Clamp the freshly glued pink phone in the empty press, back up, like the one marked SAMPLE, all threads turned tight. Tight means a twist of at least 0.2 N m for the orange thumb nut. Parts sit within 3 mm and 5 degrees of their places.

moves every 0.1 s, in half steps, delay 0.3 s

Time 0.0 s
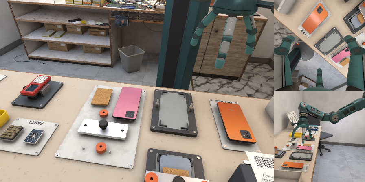C537 R557548362500600496401500486148t500416653i573542653m427542653e537508425

hold
R491502508488496498500t500506500i495497500m505497500
R476508521469490498500t500512500i490494500m510494500
R466512532455488498500t500511500i490494500m510494500
R456514543446478502500t500509500i491495500m509495500
R440520557434460513500t500506500i491495500m509495500
R428526566427442532500t500505500i491495500m509495500
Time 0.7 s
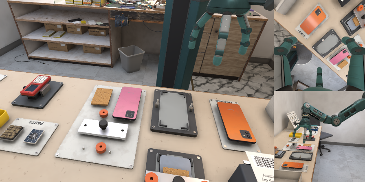C537 R553549365503596474402497480127t500428653i562536653m438536653e535520434

R424528570426436552500t500505500i497498500m503498500
R425526568436436569500t500507500i497498500m503498500
R426526565454442581500t500499500i496498500m504498500
R425524563473446588500t500508500i483490499m517490499
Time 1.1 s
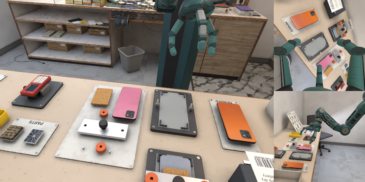C537 R540553376502576435417465457110t500434653i554531653m446531653e531539461

R424524561490450592500t500501500i499499500m501499500
R424524561506454593500t500506500i496498500m504498500
R423524559521456593500t500500499i507504500m493504500
R423522559533454590500
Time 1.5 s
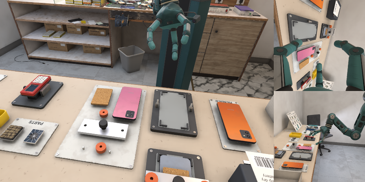C537 R523559390492557418481418445094t500440653i546527653m454527653e532546482

R424522557546452585500
R422520556559448577500t500499500
R421520554572440565500
R421520554579434551500
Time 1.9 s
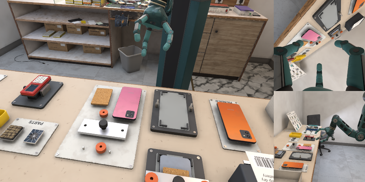C537 R509563402482565426541437434101t500441652i551529653m449529653e534547490

R421520554579426537500
R421520554575424522500
R419520555568428510500
R427518549555440496500
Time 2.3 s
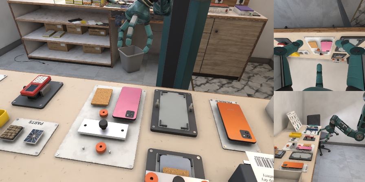C537 R493568414482589458585492447102t500440652i551529653m449529653e532546486

R441516541547456484500
R459510526535474480500
R480504513519488489500
hold
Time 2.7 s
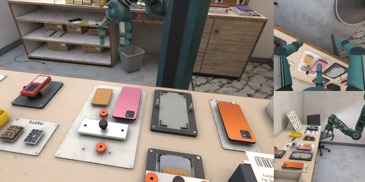C537 R479572426495600491599504488102t500440652i551530653m449529653e527545481

hold
hold
hold
hold
